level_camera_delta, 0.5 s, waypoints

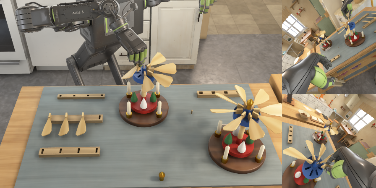R -8 744 1015, 6 100 -3, 74 -6 -67, 0, tips 15 38 124, 18 54 125, 6 45 62, -10 42 56, -22 42 51. L 268 698 1361, 0 100 0, -7 0 100, 32, tips 15 -23 124, 24 -71 125, 6 -70 126, -10 -40 66, -21 -39 60. Base. Camera 1008, 0 66 75, 100 0 0

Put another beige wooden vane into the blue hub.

R503514500500502499500t502514495i500487494m500499500r500500501l500500500 L499500500500500500501t500500500i500499500m500499500r500500500l499500500 B500500500
